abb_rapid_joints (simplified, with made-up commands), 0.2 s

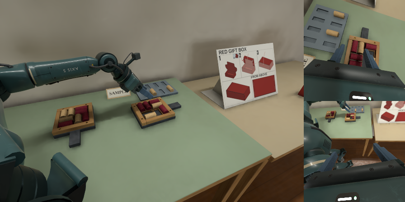R joints 31 89 34 116 -36 95 -15, 249 -283 1215, 35 70 -62, 92 -37 10, 110. L joints 111 81 -111 103 -78 47 -13, 523 366 938, 59 -35 -73, -52 -86 0, 58. Torso joints 301. Base. Head 34 34. Camera 102 50 1248, 68 47 -56, 57 -82 0
T_ROB_R: MoveAbsJ [31.2,88.8,34.1,116.0,-36.2,94.6,-15.3], v10, fine, tool0;
T_ROB_R: g_MoveTo 110.0;
T_ROB_L: MoveAbsJ [110.7,80.9,-110.6,103.4,-78.4,46.6,-12.9], v10, fine, tool0;
T_ROB_L: g_MoveTo 58.0;
Set_torso [301.4];
Set_base [0.0,0.0,0.0];
Set_head [34.4,34.0];

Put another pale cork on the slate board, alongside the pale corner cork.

T_ROB_L: MoveAbsJ [108.5,74.7,-108.5,90.7,-70.0,49.0,-22.8], v300, fine, tool0;
Set_base [0.2,-0.2,0.0];
